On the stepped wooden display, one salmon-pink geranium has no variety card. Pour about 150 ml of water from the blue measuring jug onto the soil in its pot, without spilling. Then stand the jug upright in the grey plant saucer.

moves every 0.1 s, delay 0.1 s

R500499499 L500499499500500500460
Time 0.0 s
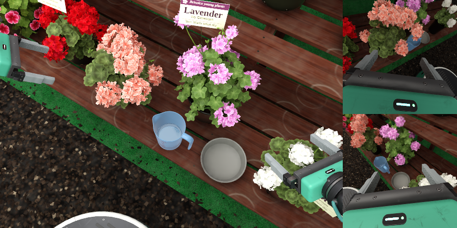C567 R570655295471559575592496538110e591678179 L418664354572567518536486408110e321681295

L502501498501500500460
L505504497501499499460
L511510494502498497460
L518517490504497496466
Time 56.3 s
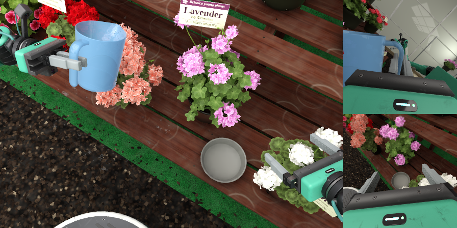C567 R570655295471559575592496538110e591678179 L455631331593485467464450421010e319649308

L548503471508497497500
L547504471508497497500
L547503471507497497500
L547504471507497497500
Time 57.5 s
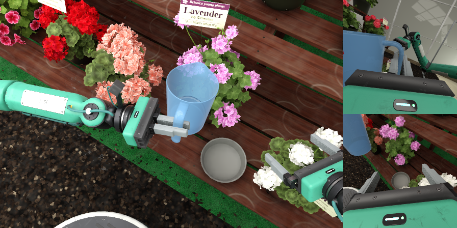C567 R571655294471559575592496538110e591678179 L514648297595482476473482405010e372670334

L527545483506496499500
L525547485506496499500
L524546485505497499500
L523546484505497499500
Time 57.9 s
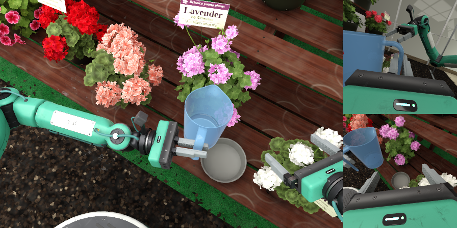C567 R571655294471559575592496538110e591678179 L526667290596482479477490403010e384688327

L523546485505496499500
L523546485506496499500
L523546485506496499500
L523546486505497499500
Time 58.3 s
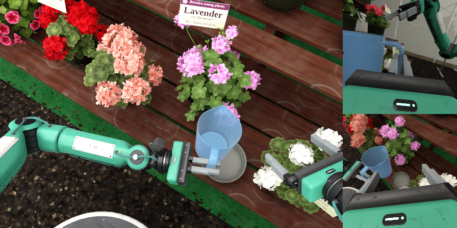C567 R571655294471559575592496538110e591678179 L536687284597482483483498402010e392709311

L523546487504497499500
L521547490504496499500e518546424
L520548493504496499500e520536424
L518550497503497500500e522527427
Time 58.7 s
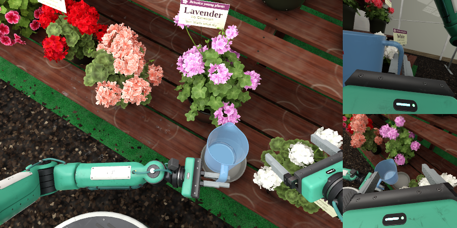C567 R571655294471559575592496538110e591678179 L546707280597481487487503401010e400729279

L517551500501497500500e525517436
L516550503501497500500e526508449
L514548505501497500500
L510544508
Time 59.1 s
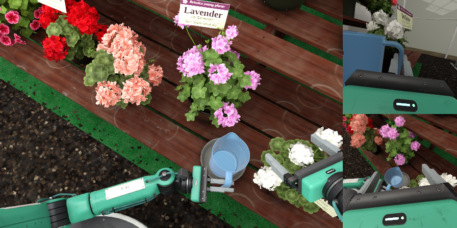C567 R571655294471559575592496538110e591678179 L553730282598481491491504400010e412734256

L506537510501498500500
L503527509
L502519507
L501512506
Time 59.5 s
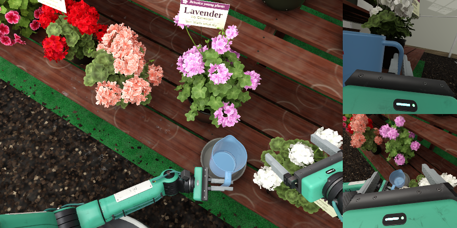C567 R571655294471559575592496538110e591678179 L555743285598481492493504400010e419733252

L500508504
L499504502
hold
hold
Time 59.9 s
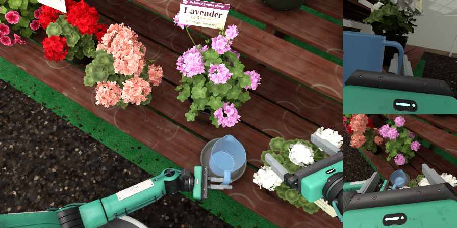C567 R571655294471559575592496538110e591678179 L555746286598481492493504400010e420732252

L500498500
hold
hold
L500499500502500500500
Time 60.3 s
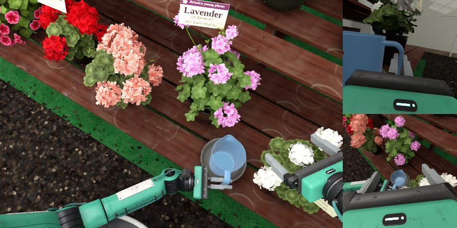C567 R571655294471559575592496538110e591678179 L555746286598481492493504400010e420732252

L500500501
L499501501
L499502500
L500502499
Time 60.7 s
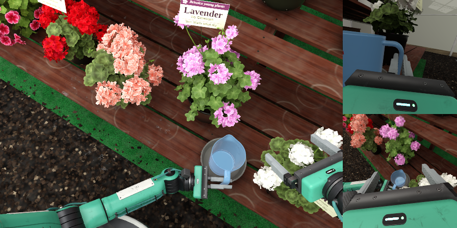C567 R571655294471559575592496538110e591678179 L555747287598481492493505400010e421732253

L499498500
L499498500
hold
hold
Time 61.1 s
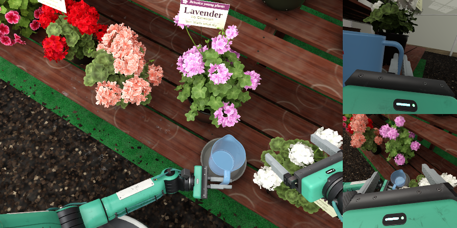C567 R571655294471559575592496538110e591678179 L555747287598482492493505400010e420732253

hold
hold
L500499500500501500522
hold
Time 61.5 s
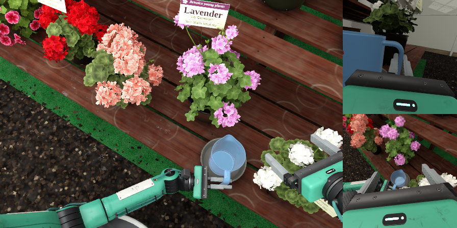C567 R571655294471559575592496538110e591678179 L555747287598482492492504400010e421732253

hold
L499499500
hold
hold
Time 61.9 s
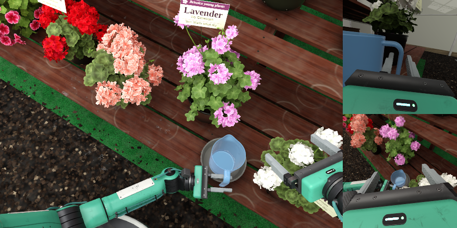C567 R571655294471559575592496538110e591678179 L556747287598482491492505400032e421732253

hold
L497499500
L493498500
L486498501
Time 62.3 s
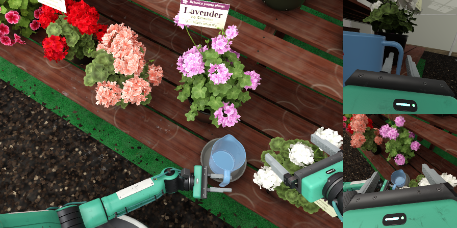C567 R571655294471559575592496538110e591678179 L554746287598482491492505400032e419733253

L479498502
L472497503500500499500
L466496503
L463497503
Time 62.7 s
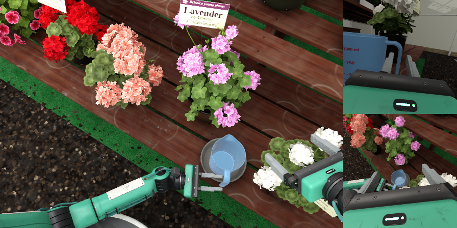C567 R571655294471559575592496538110e591678179 L543746288598481492492505400032e408735252

L464497503
L468496503
L474496502
L482498501
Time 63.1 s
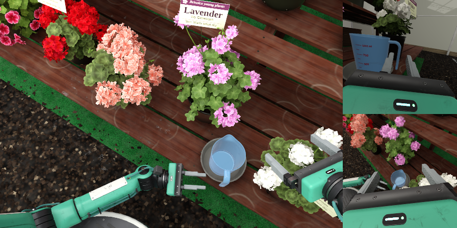C567 R571655294471559575592496538110e591678179 L530745289598481492492505400032e395736251

L489499501
L495499501
hold
hold
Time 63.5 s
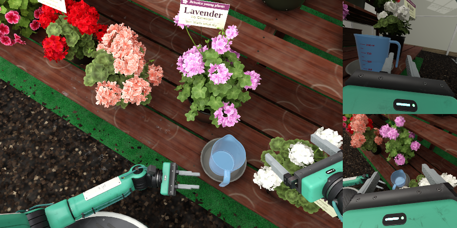C567 R571655294471559575592496538110e591678179 L527745289598481491492505400032e393736251

hold
hold
hold
L499499500
